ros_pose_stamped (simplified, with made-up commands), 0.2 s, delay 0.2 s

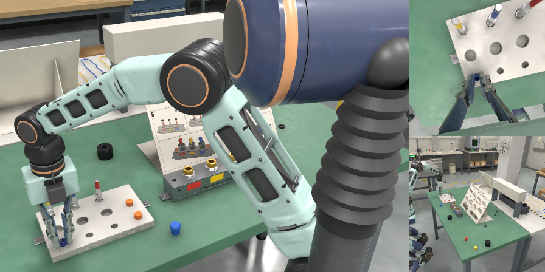R 470 315 42, 1 1 -100, -1 -100 -1, 14. Base. Camera -265 410 695, 73 -46 -50, -52 -85 2
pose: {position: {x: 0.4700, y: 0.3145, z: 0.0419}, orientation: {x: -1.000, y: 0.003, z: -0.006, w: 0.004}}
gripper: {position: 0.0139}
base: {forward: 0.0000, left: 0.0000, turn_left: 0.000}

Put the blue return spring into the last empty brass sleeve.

pose: {position: {x: 0.4706, y: 0.3046, z: 0.0842}, orientation: {x: -1.000, y: 0.003, z: -0.005, w: 0.004}}
gripper: {position: 0.0000}
base: {forward: 0.0002, left: -0.0001, turn_left: 0.000}
